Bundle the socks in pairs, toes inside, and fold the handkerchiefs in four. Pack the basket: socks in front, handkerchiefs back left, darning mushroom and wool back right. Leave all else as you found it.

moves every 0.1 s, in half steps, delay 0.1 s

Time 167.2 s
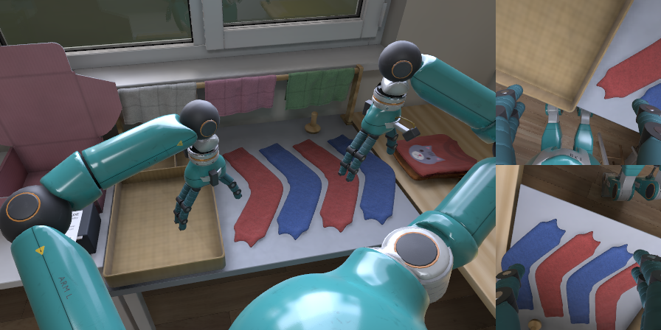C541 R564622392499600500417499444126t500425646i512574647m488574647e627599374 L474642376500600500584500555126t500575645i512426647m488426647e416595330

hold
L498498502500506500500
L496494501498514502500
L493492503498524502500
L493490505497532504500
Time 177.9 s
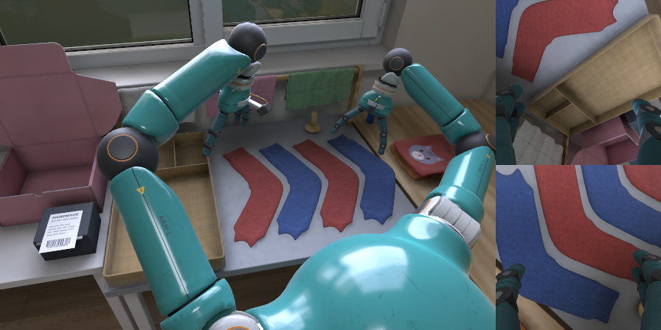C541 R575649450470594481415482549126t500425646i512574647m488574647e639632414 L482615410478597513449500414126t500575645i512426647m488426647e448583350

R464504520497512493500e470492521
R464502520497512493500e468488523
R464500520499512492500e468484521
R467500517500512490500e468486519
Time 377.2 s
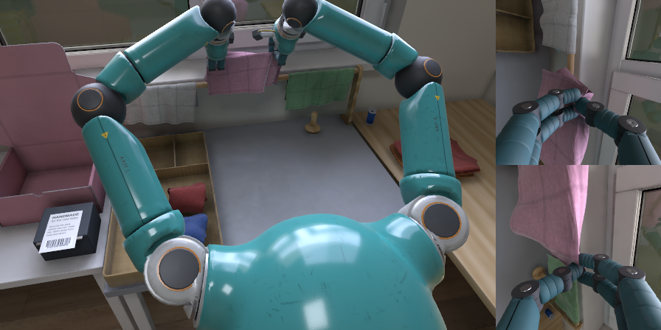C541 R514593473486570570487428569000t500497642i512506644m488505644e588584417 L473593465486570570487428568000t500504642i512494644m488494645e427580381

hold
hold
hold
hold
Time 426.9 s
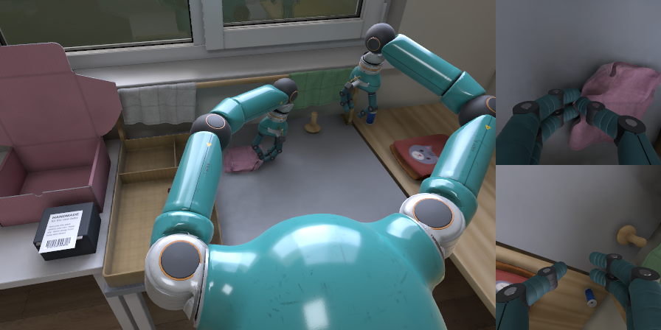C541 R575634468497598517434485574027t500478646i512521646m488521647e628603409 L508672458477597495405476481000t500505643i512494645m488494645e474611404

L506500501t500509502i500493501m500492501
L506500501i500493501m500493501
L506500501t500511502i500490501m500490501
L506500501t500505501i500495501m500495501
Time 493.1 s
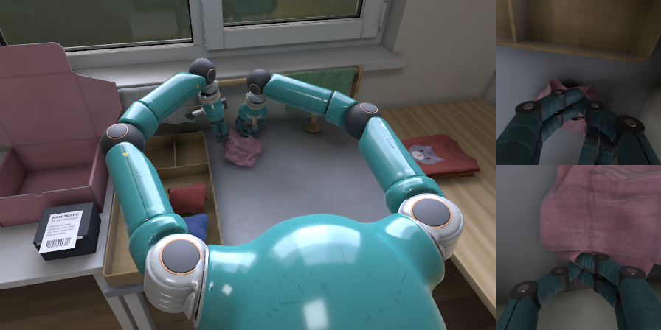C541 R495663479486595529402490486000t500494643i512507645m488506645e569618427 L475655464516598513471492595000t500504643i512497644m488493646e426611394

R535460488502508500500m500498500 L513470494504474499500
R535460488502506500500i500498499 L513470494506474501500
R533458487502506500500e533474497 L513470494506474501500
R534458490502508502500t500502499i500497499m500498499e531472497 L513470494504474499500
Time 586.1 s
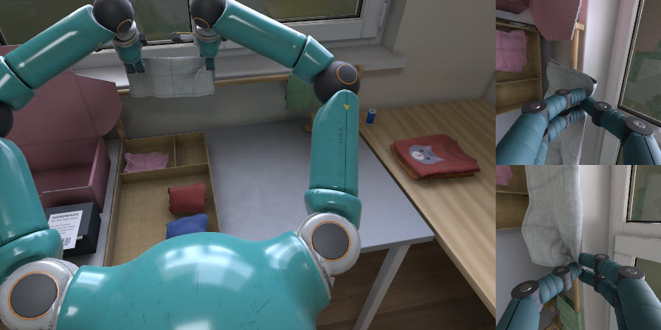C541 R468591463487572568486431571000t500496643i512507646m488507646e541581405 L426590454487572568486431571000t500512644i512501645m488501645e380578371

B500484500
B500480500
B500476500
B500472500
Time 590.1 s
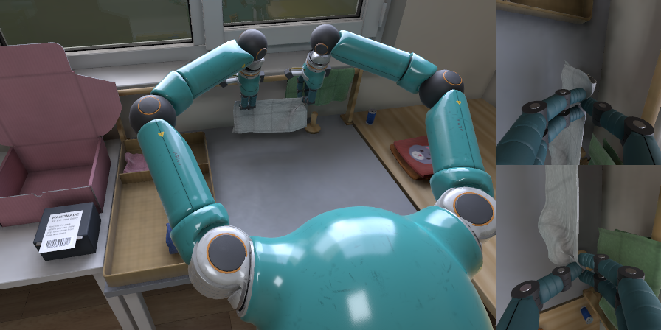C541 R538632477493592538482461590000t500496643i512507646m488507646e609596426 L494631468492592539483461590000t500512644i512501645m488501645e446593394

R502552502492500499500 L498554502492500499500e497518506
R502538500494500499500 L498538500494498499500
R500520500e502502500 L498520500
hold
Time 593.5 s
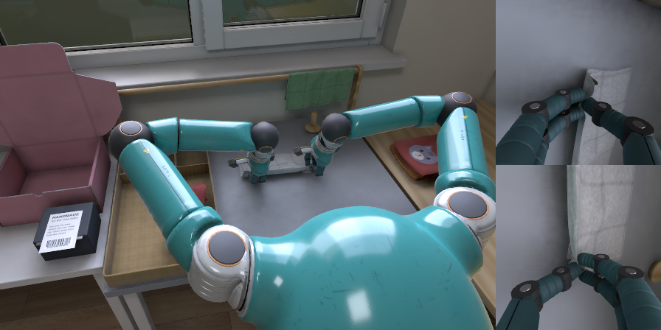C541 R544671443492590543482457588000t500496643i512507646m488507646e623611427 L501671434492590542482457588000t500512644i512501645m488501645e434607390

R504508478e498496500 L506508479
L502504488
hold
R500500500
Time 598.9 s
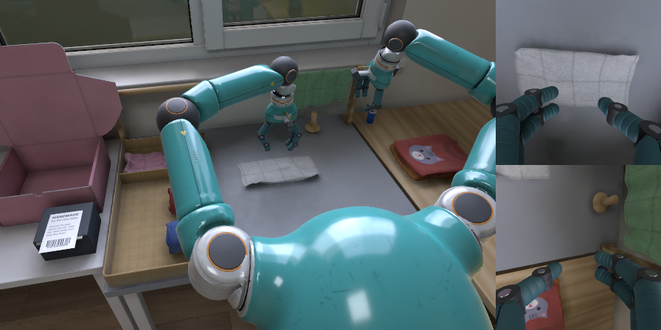C541 R582627469493594534482465592039t500471646i512528647m488527647e645598411 L518651445500600501402500481047t500533646i512468647m488469647e457599401

L500500500
R500500500498500500500
hold
hold
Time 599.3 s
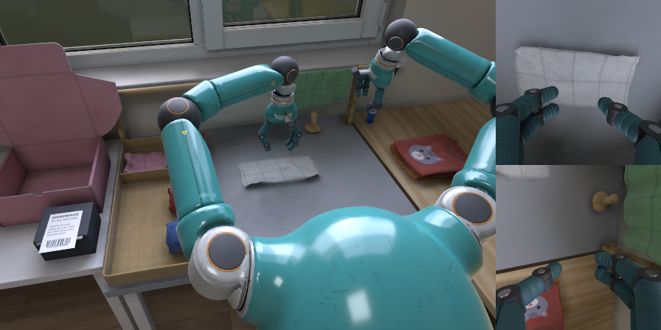C541 R582627469493594533482466592039t500471646i512528647m488527647e645598411 L518651445500600500402500480047t500533646i512468647m488469647e458599401

L502510500t500495500i500505500m500505500
L502522500t500497499i500503499m500503499
L504532501t500492499i500506499m500506499
L504536503t500498500i500501500m500502500
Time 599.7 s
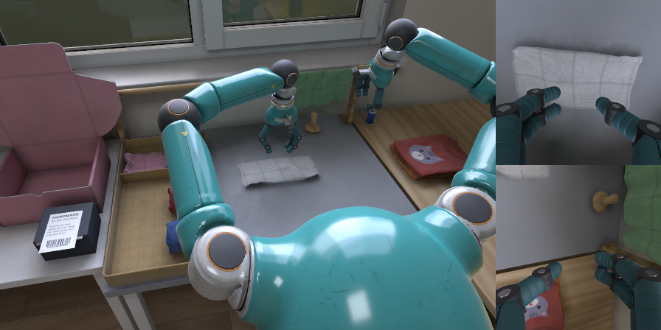C541 R582627469493594533482466592039t500471646i512528647m488527647e645598411 L519654445500600500402500481041t500529645i512471646m488472647e458600402

L504538503t500494499i500504499m500504499
L504540503t500501500i500501500m500500501
L504538503
L504538501500502500500
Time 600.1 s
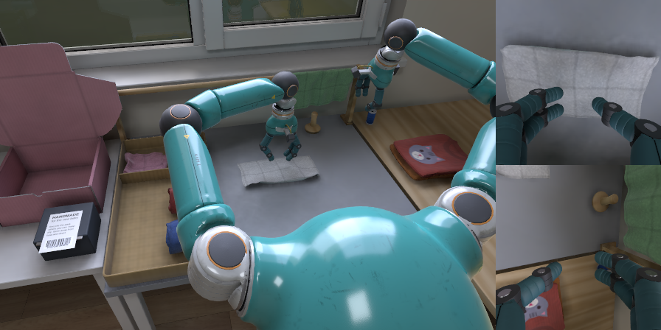C541 R582627469493594533482466592039t500471646i512528647m488527647e645598411 L520662446500600500402500481034t500526645i512474646m488474646e458604403

L504538501
L502538500
L500532500m500500499
L500522500
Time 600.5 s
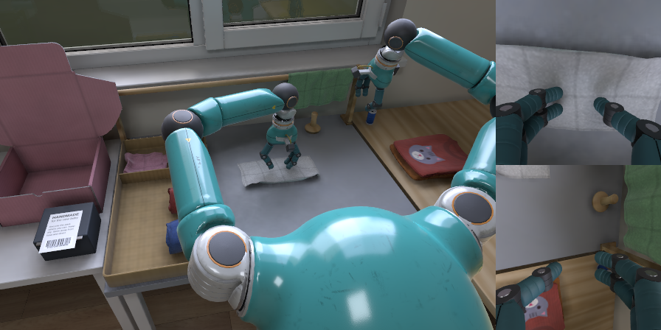C541 R582627469493594533482466592039t500471646i512528647m488527647e645598411 L520671446500600500402500481037t500527645i512474646m488473647e458609404

L500510500
L500504500
hold
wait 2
L500502500
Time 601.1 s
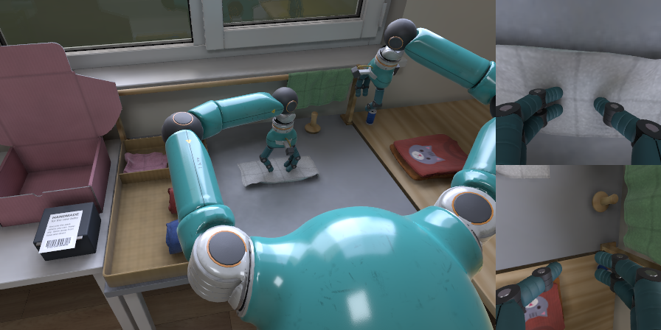C541 R582627469493594533482466592039t500471646i512528647m488527647e645598411 L520673446500600500402500481037t500527645i512474646m488474646e458610404

L500504500
L500508500
L500510500
L500510500i500500501m500499501
Lm500500501
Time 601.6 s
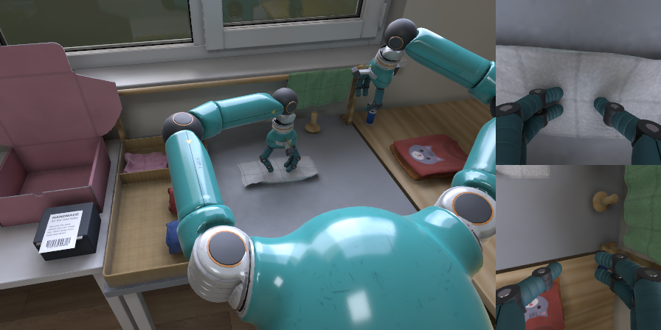C541 R582627469493594533482466592039t500471646i512528647m488527647e645598411 L520673446500600501402500481036t500528645i512474646m488474646e458610404

Lt500496499i500502500m500502500
Lt500492498i500505499m500505499
hold
Lt500496500i500503500m500503500
Lt500500501i500501501m500501501
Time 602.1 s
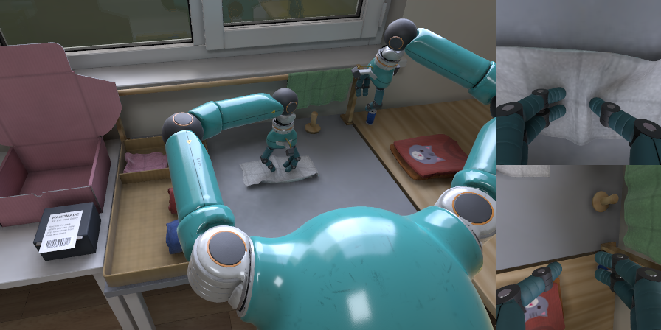C541 R582627469493594533482466592039t500471646i512528647m488527647e645598411 L521673446501600501402501481026t500521643i512478645m488478645e458611404

Li500500501m500500501
L496510499500500500500t500502501
L496510499500500498500
hold
Lm500499501
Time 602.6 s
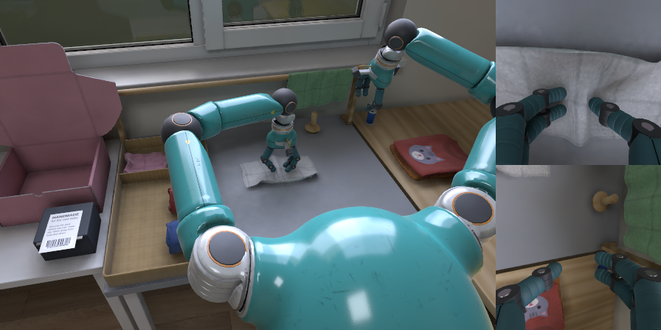C541 R582627469493594533482466592039t500471646i512528647m488527647e645598411 L521673446502600501402502481026t500521644i512478646m488478646e457611404

Li500499501
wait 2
Lt500503501
hold
Lt500501501m500500501
L498510500498500500500t500498500i500502500m500503500
Lt500495499i500504499m500505499
Li500505499
Lt500496499m500504499
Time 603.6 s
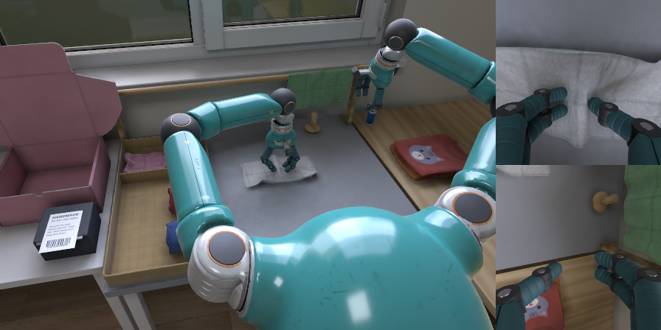C541 R582627469493594533482466592039t500471646i512528647m488527647e645598411 L520673446502600501402502481022t500519644i512480646m488481646e457611404

L498510500500500500500t500497500i500503500m500503500
Li500503500
L498510498500500498500t500498500m500502500
Lt500498500i500503500m500502500
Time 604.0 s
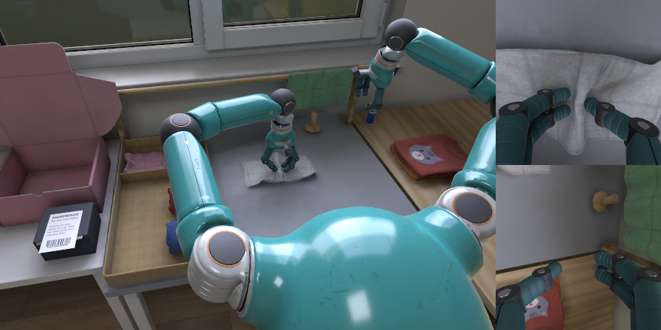C541 R582627469493594533482466592039t500471646i512528647m488527647e645598411 L520673446503600501402503482015t500515643i512483645m488484645e457611404

L498508500t500498500m500502500
R500502500 Lm500502500
L498508500498500498500i500502500m500502500
L498510500t500499500m500502500
Li500502500
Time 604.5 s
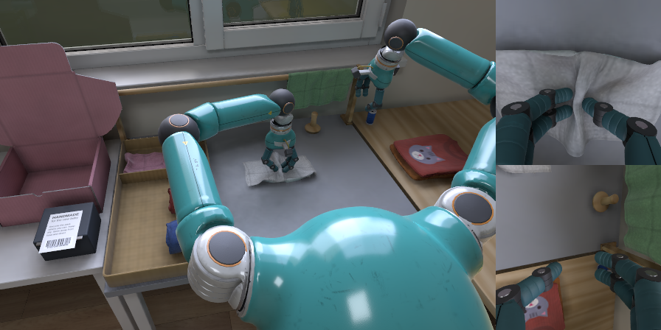C541 R582627469493594533482466592039t500471646i512528647m488527647e645598411 L520673446504600501402504482010t500513642i512485645m488486645e456611404

Lt500499501
L500508500m500501500
Lm500501500
L500508500500500498500t500499500i500501500m500502500
Li500502500
hold
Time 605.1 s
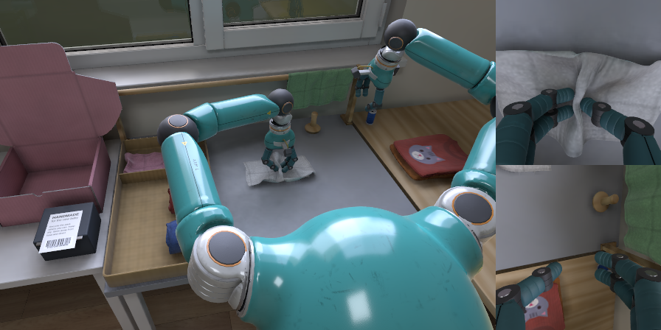C541 R582627469493594533482466592039t500471646i512528647m488527647e645598411 L520673446505600501402505482006t500511642i512487645m488488645e455611403

Lt500499501
Lt500496499i500504499m500504499
Lt500494499i500505499m500505499
Lt500494498i500506498m500506498
L500506500
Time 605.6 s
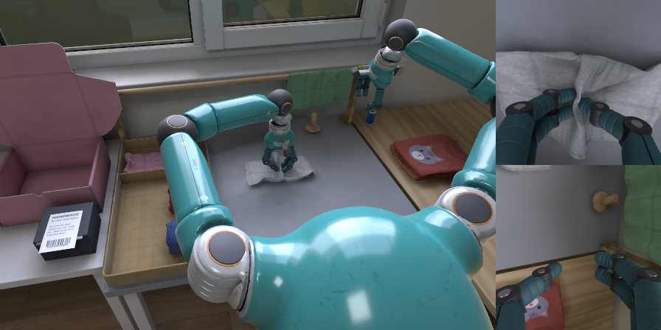C541 R582627469493594533482466592039t500471646i512528647m488527647e645598411 L520674446506600502402506482001t500508642i512490644m488490644e455612403

Lt500495499i500505499m500506499
L498504500
hold
Lt500494498i500505499m500506498
Lm500507498
hold
Li500506498
Lt500493497
L498494500
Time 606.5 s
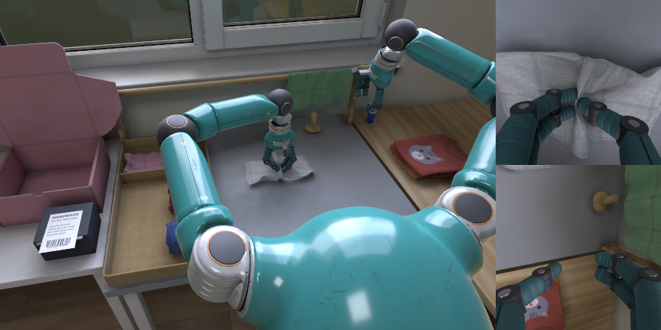C541 R582627469493594533482466592039t500471646i512528647m488527647e645598411 L520673446506600502402506482000t500507643i512492645m488491645e455612403

L498480500
L500462500m500507497
L500450502i500506498
L497448504
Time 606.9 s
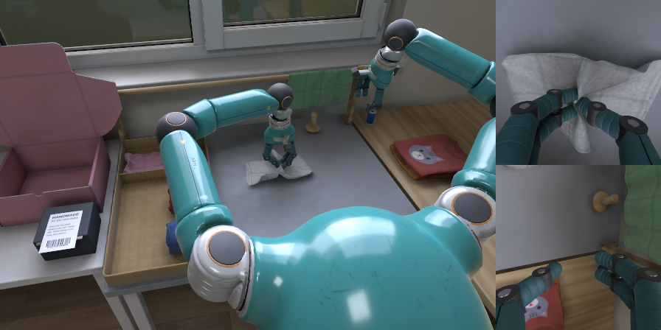C541 R582627469493594533482466592039t500471646i512528647m488527647e645598411 L520668446505600501402506482000t500506643i512493645m488493645e455609403

L497448504
L495448503t500493497
L495448503
L497448504
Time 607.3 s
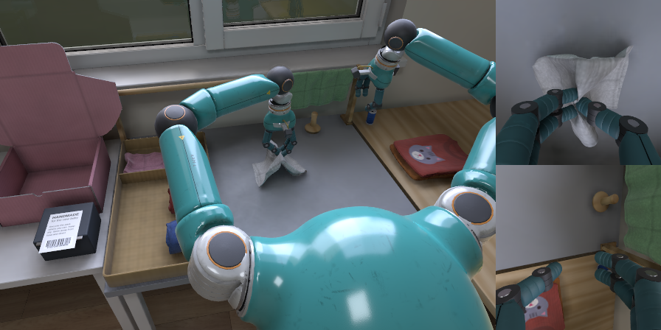C541 R582627469493594533482466592039t500471646i512528647m488527647e645598411 L519656447505600501402506482000t500506643i512493645m488493645e456604402

L495450505m500507498
L488456508500500502500
L480464513499498504500
L471474517499498508500
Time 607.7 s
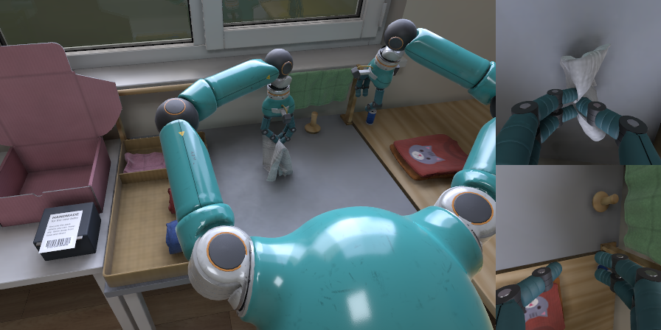C541 R582627469493594533482466592039t500471646i512528647m488527647e645598411 L517646448505600501402505481000t500506643i512493645m488493645e457599401

L464484522496500510500
L459488526496500510500t500492497i500506498
L457488525498500510500
L457486525498500510500m500507497
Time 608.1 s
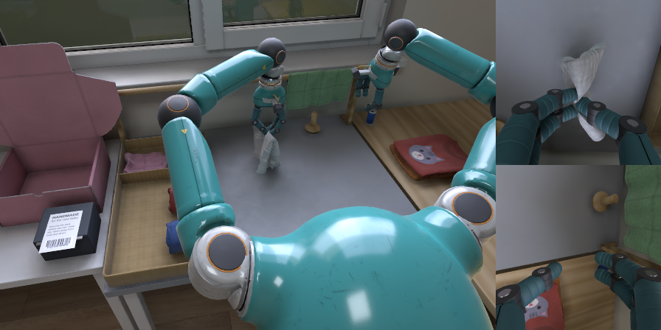C541 R582627469493594533482466592039t500471646i512528647m488527647e645598411 L509642453498600499402498481000t500506643i512493645m488493645e459597401

L459488526499500508500i500507497
L464490522499500508500t500492496m500508497
L471492517499500508500
L484494510
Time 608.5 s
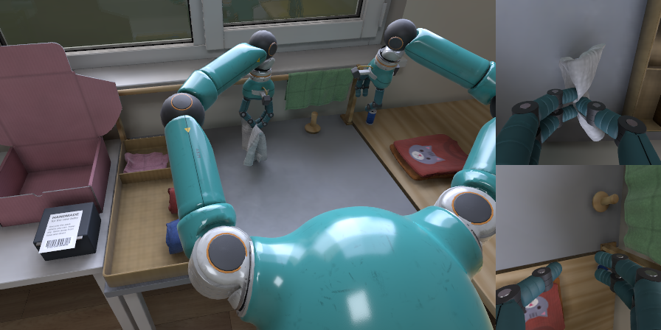C541 R582627469493594533482466592039t500471646i512528647m488527647e645598411 L500640458492600498402492481000t500506643i512493645m488493646e460597401

hold
L500500500
hold
hold
